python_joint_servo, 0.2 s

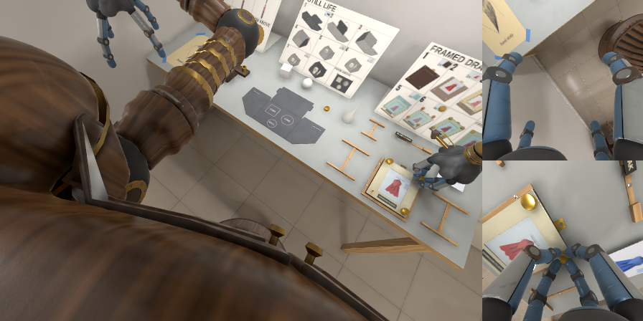R joints 72 60 -84 99 60 -100 109, 637 -467 40, 0 0 -100, 7 -100 0, 17, tips 0 -17 179, 19 0 178, 0 20 178, -18 1 179. L joints -2 80 67 106 -85 -115 -11, 501 639 318, 0 0 -100, 0 -100 0, 195, tips 0 110 179, 110 0 179, 0 -110 179, -110 0 179. Torso joints 321. Base. Camera 92 27 744, 38 20 -90, 45 -89 0
right.servo_j([1.249, 1.039, -1.465, 1.729, 1.056, -1.738, 1.909])
right.gripper.move(0.017)
right.move_thumb(0.000, -0.017, 0.179)
right.move_index(0.019, 0.000, 0.178)
right.move_middle(0.000, 0.020, 0.178)
right.move_ring(-0.018, 0.001, 0.179)
left.servo_j([-0.039, 1.390, 1.174, 1.847, -1.492, -1.999, -0.184])
left.gripper.move(0.195)
left.move_thumb(0.000, 0.110, 0.179)
left.move_index(0.110, 0.000, 0.179)
left.move_middle(0.000, -0.110, 0.179)
left.move_ring(-0.110, 0.000, 0.179)
torso.move(0.321)
base.move(0.000, 0.000, 0.000)

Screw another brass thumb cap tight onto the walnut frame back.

right.servo_j([1.238, 0.975, -1.402, 1.729, 0.991, -1.794, 2.318])
right.gripper.move(0.002)
right.move_thumb(0.000, -0.006, 0.173)
right.move_index(0.002, 0.000, 0.169)
right.move_middle(-0.001, 0.002, 0.168)
right.move_ring(0.000, -0.001, 0.169)
